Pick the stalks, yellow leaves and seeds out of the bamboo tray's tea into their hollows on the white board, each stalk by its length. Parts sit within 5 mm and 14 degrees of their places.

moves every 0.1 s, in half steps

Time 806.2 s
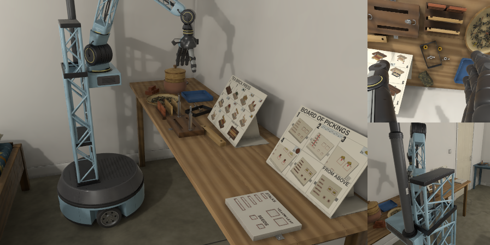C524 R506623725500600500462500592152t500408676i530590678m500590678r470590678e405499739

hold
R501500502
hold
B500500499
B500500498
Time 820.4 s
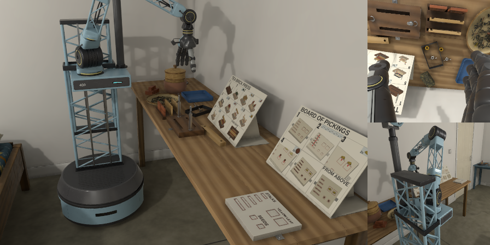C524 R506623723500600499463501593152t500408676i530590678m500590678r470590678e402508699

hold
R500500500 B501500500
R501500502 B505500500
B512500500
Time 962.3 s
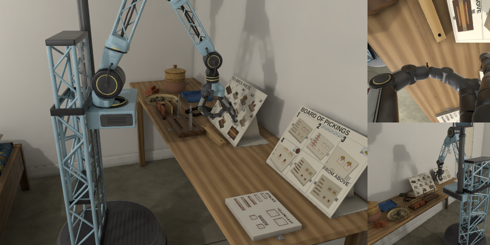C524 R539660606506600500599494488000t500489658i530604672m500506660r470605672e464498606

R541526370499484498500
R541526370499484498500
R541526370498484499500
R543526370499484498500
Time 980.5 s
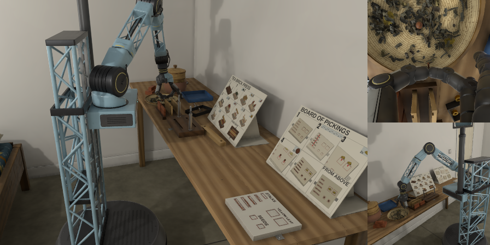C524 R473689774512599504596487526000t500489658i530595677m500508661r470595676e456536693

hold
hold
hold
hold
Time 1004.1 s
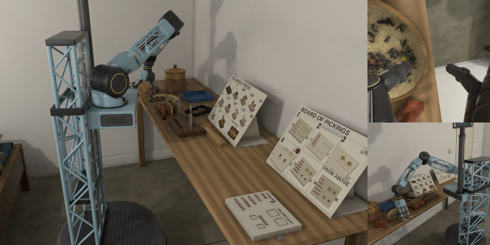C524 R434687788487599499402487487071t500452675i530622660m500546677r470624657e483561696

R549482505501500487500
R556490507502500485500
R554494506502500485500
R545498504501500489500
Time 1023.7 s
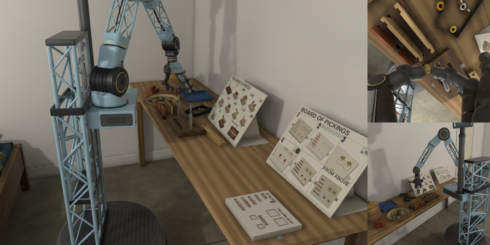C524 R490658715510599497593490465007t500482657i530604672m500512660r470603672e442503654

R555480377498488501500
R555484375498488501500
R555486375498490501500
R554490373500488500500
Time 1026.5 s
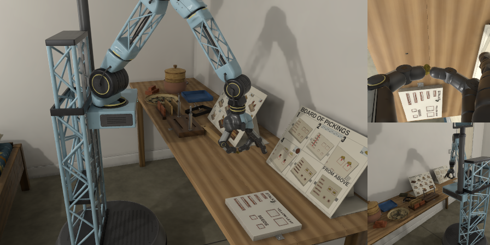C524 R559671540508600502597492523007t500482657i530604672m500512660r470603672e487515573

R546522375499490498500
R545522371499492498500
R543522372499492498500
R544522374498492499500
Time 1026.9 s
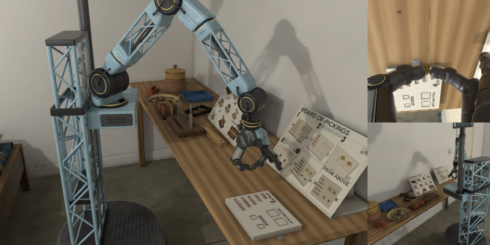C524 R568676513508600503595492530007t500482657i530604672m500512660r470603672e494527556

R544522374498492499500
R542526381499494498500
R536530390499494498500
R531534408
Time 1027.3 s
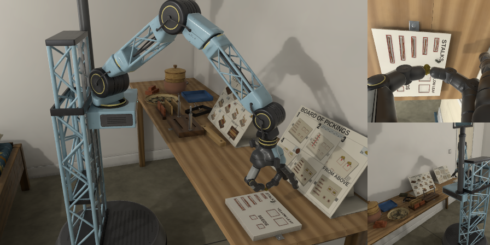C524 R576681488507600504593492535007t500482657i530604672m500512660r470603672e499542541

R527538426498496499500
R519542449
R512544468
R505538488
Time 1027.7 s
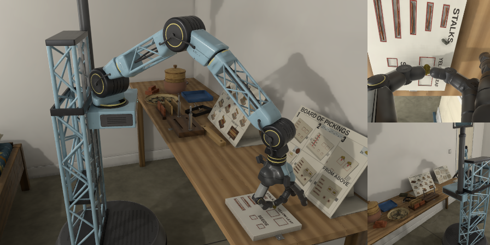C524 R580690476507600503593492537007t500482657i530604672m500512660r470603672e503554534

R503530497
R501522502
R501514502
hold
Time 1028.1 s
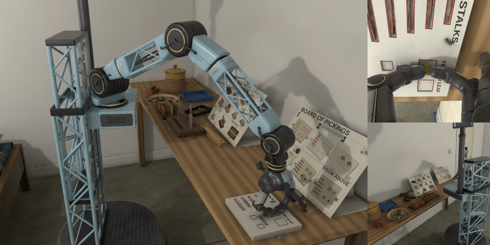C524 R581695476508600503593492537007t500482657i530604672m500512660r470603672e504557533

R500502500
hold
hold
hold
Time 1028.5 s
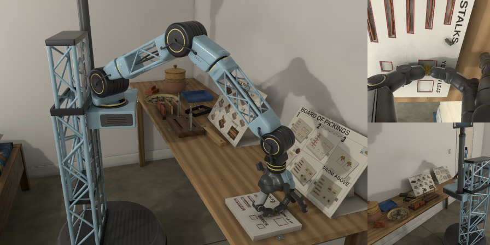C524 R581695476508600503593492537007t500482657i530604672m500512660r470603672e504557532

hold
hold
hold
hold
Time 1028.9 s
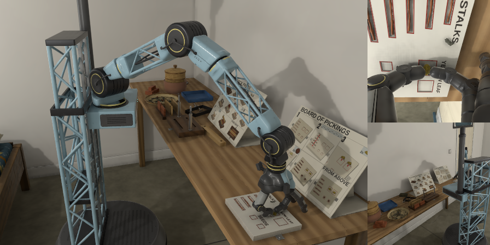C524 R581695476508600503593492537007t500482657i530604672m500512660r470603672e504557533

hold
hold
hold
hold
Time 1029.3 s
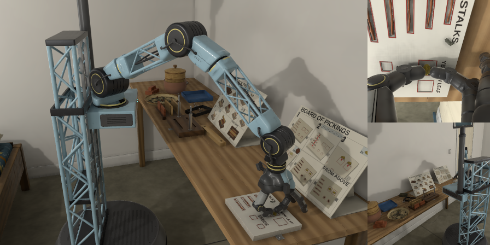C524 R581695476508600503593492537007t500482657i530604672m500512660r470603672e504557533

R499496502
R497492503
R497496505
R499502504
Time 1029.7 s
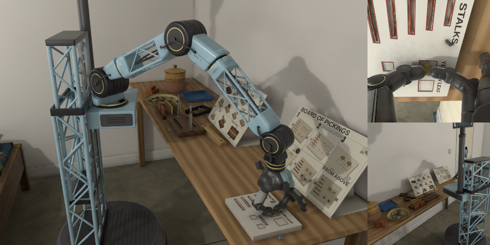C524 R580694476508600503593492537007t500482657i530604672m500512660r470603672e504556533

hold
R500502500
hold
hold
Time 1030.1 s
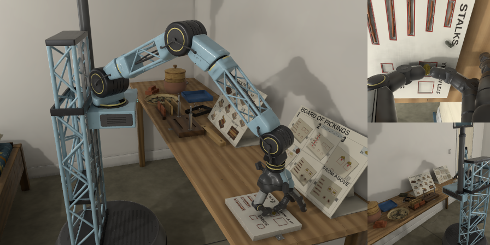C524 R580695477508600503593492537007t500482657i530604672m500512660r470603672e504557533

hold
hold
hold
hold
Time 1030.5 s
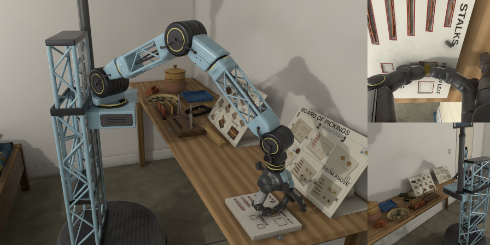C524 R580695477508600503593492537007t500482657i530604672m500512660r470603672e504557533

hold
hold
hold
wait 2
Rm500497498
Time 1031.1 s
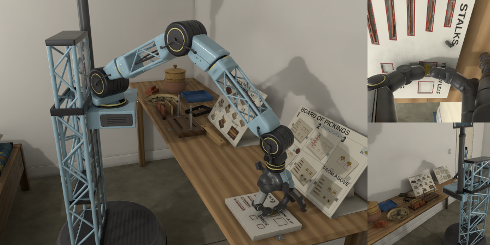C524 R580695477508600503593492537007t500482657i530604672m500512660r470603672e504557533

Rt500501500m500499500
Rt500499500m500501500
hold
Rt500498500m500502500
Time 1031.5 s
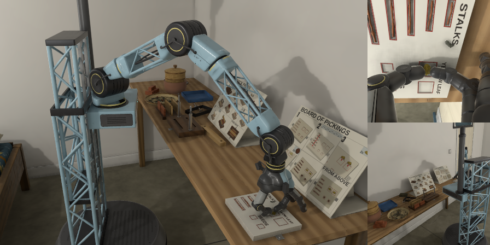C524 R580695477508600503593492537008t500481657i530604672m500513660r470603672e504557533

Rt500497500i500505497m500504500r500505497
Rt500494500i500513492m500508500r500513492
Rt500495500i500514490r500515490
Ri500512491r500514490
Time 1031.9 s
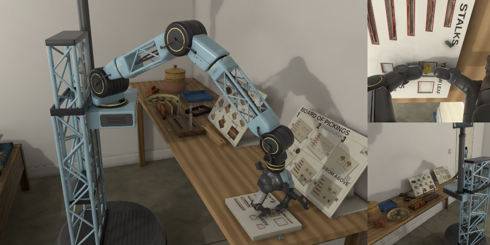C524 R580695477508600503593492537020t500476657i530616664m500520660r470616664e504557533

Ri500509492r500509493
Rt500499501i500506495r500506495
Ri500504496
Rr500502498
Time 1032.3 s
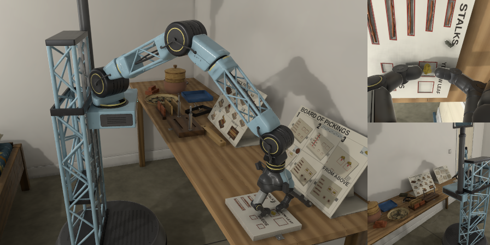C524 R580695477508600503593492537022t500475658i530623658m500521660r470624658e504557533

hold
hold
hold
hold
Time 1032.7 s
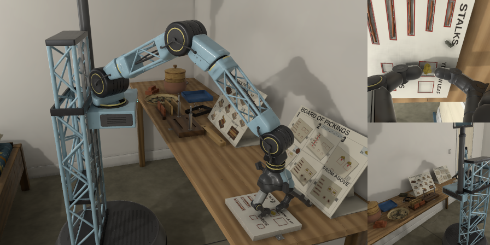C524 R580695477508600503593492537022t500475658i530624657m500521660r470624657e504557533

hold
hold
hold
hold
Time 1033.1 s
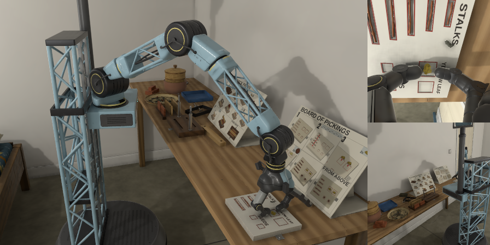C524 R580695477508600503593492537022t500475658i530624657m500521660r470624657e504557533

hold
hold
hold
hold
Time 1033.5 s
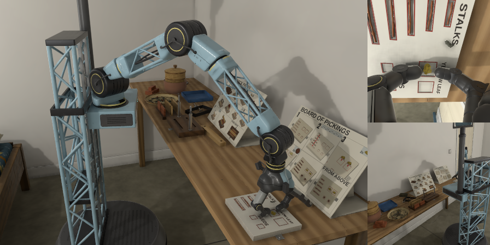C524 R580695477508600503593492537022t500475658i530624657m500521660r470624657e504557533

hold
Rt500500501
hold
hold
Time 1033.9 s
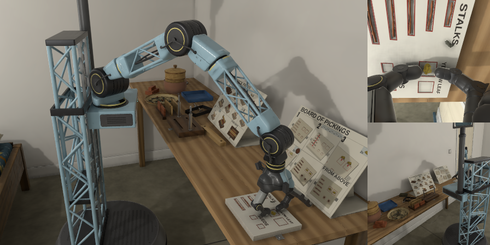C524 R580695477508600503593492537022t500476658i530624657m500521660r470624657e504557533

hold
hold
R499480504t500498501m500501500e499486511
R497458511t500494501m500505500
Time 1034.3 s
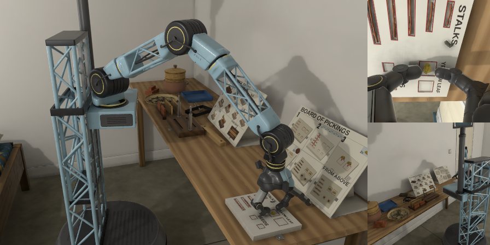C524 R580693477508600503593492537023t500475659i530624657m500521660r470624657e504556534

R489444536500496500500t500491500m500508500
R478448562500494500500t500489501m500510500
R471454591500490500500t500489504m500511502
R465460612500486500500t500489509m500511507
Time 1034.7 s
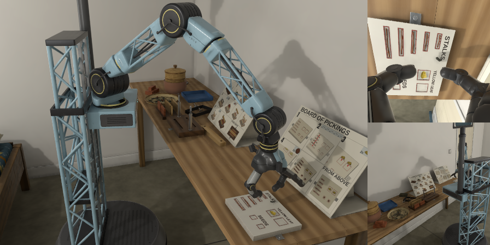C524 R576682491508600503591491542047t500463661i530624657m500533662r470624657e499542541

R462468625502484499500t500488513m500511512
R461472627502484501500t500489513m500510514
R459474628502482501500t500494509m500506510
R459474630501480502500t500498503
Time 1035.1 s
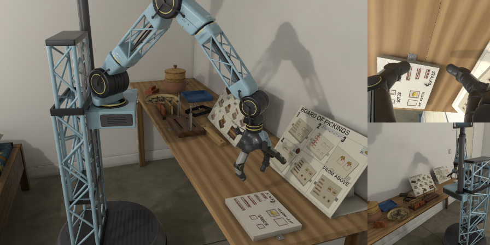C524 R568677518509600504585491552072t500450676i530624657m500546677r470624657e492527553

R459476630501478502500t500499501
R461476629502478501500t500502499
R461476629502478501500t500502499
R459476628502478499500
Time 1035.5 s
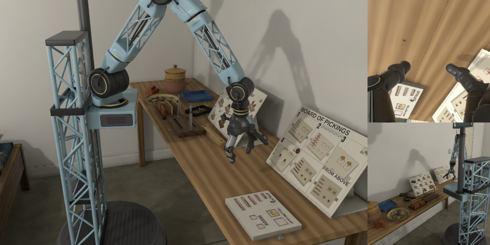C524 R560672544508600505576491565071t500451676i530624657m500546678r470624657e485516565

R459476630502476499500
R459476628502474501500
R461474629502474501500
R461476627502474501500
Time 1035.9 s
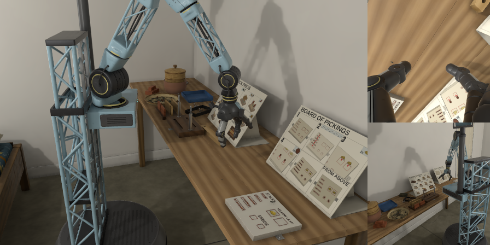C524 R551667571507599507562490577070t500452675i530624657m500546678r470624657e478508576

R459476628502474501500e466470557
R459476628502472501500
R459476630502472499500
R461476627502472499500
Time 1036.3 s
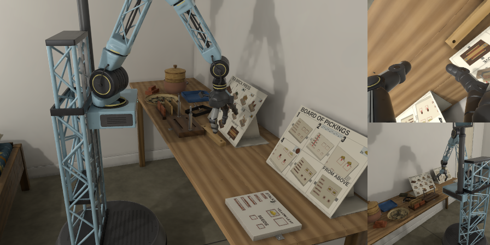C524 R543662598506599509546489588070t500452675i530624657m500546678r470624657e470502588

R461476627502472501500
R461476629502472501500
R459476630502472501500
R459476628502470501500
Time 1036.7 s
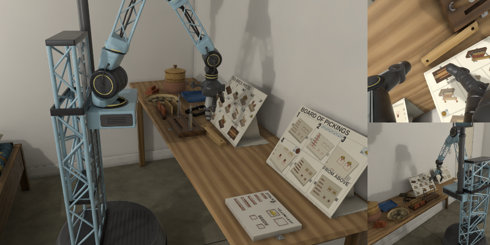C524 R535657624504599510527489596070t500452675i530624657m500546678r470624657e464498598

R461476627502470501500
R461478627504470501500
R461478629504472501500
R459480630502472501500
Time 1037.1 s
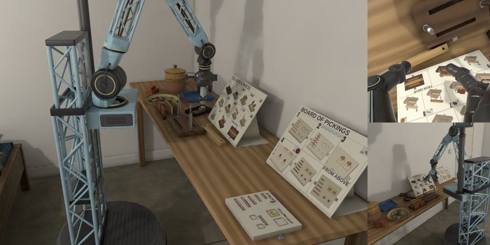C524 R527653651501599512507488599070t500452675i530624657m500546678r470624657e460497605

R459482630502472501500
R459486630502470501500
R461492629504470501500
R461500629504472501500
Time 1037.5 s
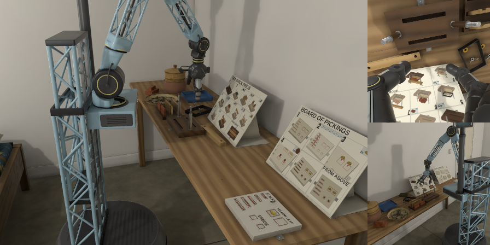C524 R518650678498599513486487598070t500452675i530624657m500546678r470624657e462498613

R461510629504474499500
R461520629502474499500
R459530628502474501500
R460534625502474501500
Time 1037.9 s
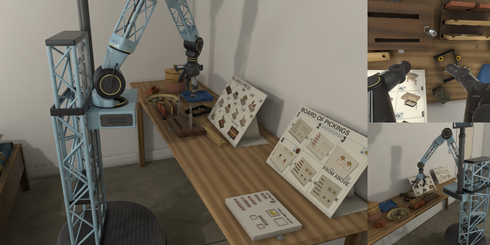C524 R510655704495599512468487594070t500452675i530624657m500546678r470624657e470503625

R460536625504474501500
R460536625504474499500
R460538625504476499500
R460538625502478499500
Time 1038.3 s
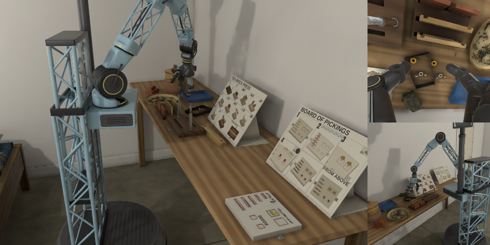C524 R502663730493599512451486586070t500452675i530624657m500546678r470624657e479512641

R462538625502478501500
R462538625504478501500
R461538623504480501500
R461536623502482499500
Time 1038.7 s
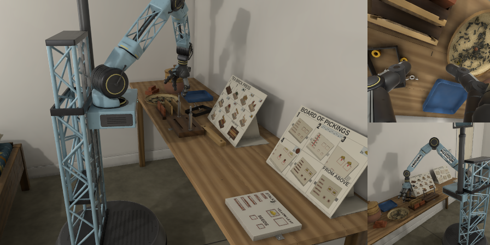C524 R494671756490599512439485578070t500452675i530624657m500546678r470624657e485525660

R463536622502482499500
R464536616504484499500
R467534605504488499500
R470528593504490499500
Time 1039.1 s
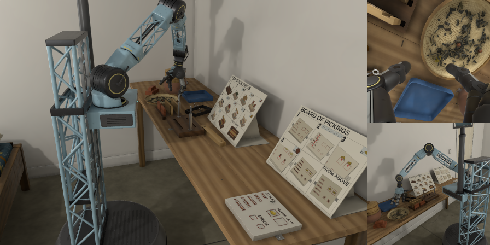C524 R487678780489599511431485571070t500452675i530624657m500546678r470624657e485540678

R476524579502490499500
R481518566502492499500
R485514550
R489510536502498499500
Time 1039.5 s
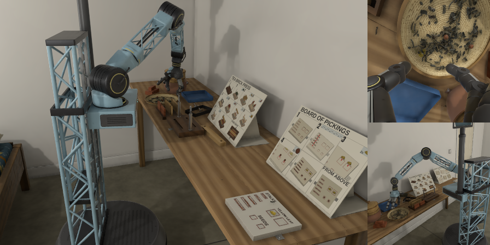C524 R483682792488599510428485567070t500452675i530624657m500546678r470624657e483550688

R495506520
hold
hold
hold
